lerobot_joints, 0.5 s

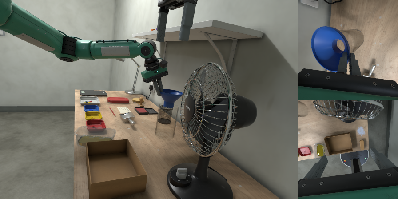R joints 108 14 -92 86 -72 93 -107, 577 22 449, 0 0 -100, 0 -100 0, 110. L joints 61 47 -58 88 57 -76 -56, 733 344 231, 42 -2 -91, -91 0 -42, 7. Torso joints 749. Camera 359 -389 400, 39 89 -25, 92 -37 12
{"right_j1.pos": 108.4, "right_j2.pos": 13.7, "right_j3.pos": -92.3, "right_j4.pos": 86.3, "right_j5.pos": -72.4, "right_j6.pos": 93.3, "right_j7.pos": -107.3, "right_grip.pos": 100, "left_j1.pos": 60.7, "left_j2.pos": 47.3, "left_j3.pos": -58.3, "left_j4.pos": 87.5, "left_j5.pos": 56.9, "left_j6.pos": -76.4, "left_j7.pos": -55.9, "left_grip.pos": 6, "t1.pos": 748.9}

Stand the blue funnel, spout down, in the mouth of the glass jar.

{"right_j1.pos": 108.4, "right_j2.pos": 13.7, "right_j3.pos": -92.3, "right_j4.pos": 86.3, "right_j5.pos": -72.4, "right_j6.pos": 93.3, "right_j7.pos": -107.3, "right_grip.pos": 100, "left_j1.pos": 57.4, "left_j2.pos": 46.9, "left_j3.pos": -59.0, "left_j4.pos": 86.3, "left_j5.pos": 54.7, "left_j6.pos": -72.0, "left_j7.pos": -55.7, "left_grip.pos": 0, "t1.pos": 749.0}
